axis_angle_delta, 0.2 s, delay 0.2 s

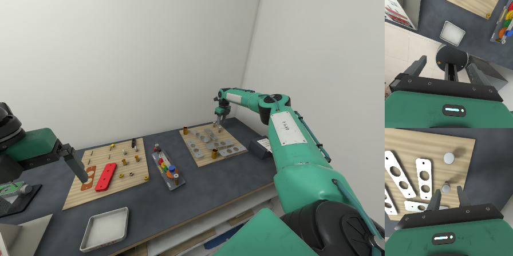R 696 -646 91, 1 1 -100, 10 -99 -1, 41. L 411 122 318, 0 0 -100, 0 -100 0, 110. Base. Head -32 33. Camera 131 -49 563, 71 -44 -55, -53 -85 0

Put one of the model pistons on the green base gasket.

right position: -0.6 0.9 -1.9; rotation: -0.13 0.99 0.00 0.8
left position: 0.0 0.0 0.0
base: 0.0 0.0 0.0
